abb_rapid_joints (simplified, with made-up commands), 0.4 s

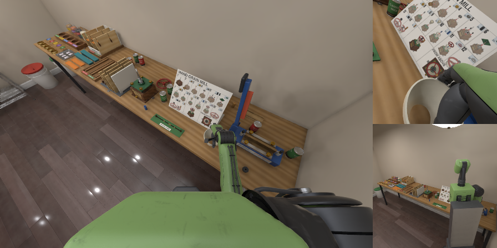R joints -4 1 106 -65 2, 466 -164 102, 0 0 -100, 100 -3 0, 96, tips 15 -20 119, 21 111 122, 4 110 123, -13 107 122. Torso joints 922. Base. Head 0 58. Camera 119 0 803, 53 0 -85, 0 -100 0
MoveAbsJ [-3.7,1.2,106.2,-65.5,2.3], v10, fine, tool0;
g_MoveTo 96.0;
Set_thumb [14.8,-19.7,118.9];
Set_index [20.9,110.5,121.7];
Set_middle [4.2,110.0,123.1];
Set_ring [-12.8,106.9,121.7];
Set_torso [922.2];
Set_base [0.0,0.0,0.0];
Set_head [0.0,57.9];

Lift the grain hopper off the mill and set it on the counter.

MoveAbsJ [-3.7,1.3,100.8,-60.1,2.4], v80, fine, tool0;
Set_thumb [12.2,-11.7,120.9];
Set_index [19.7,99.6,125.2];
Set_middle [4.5,105.0,124.4];
Set_ring [-11.8,101.5,123.3];
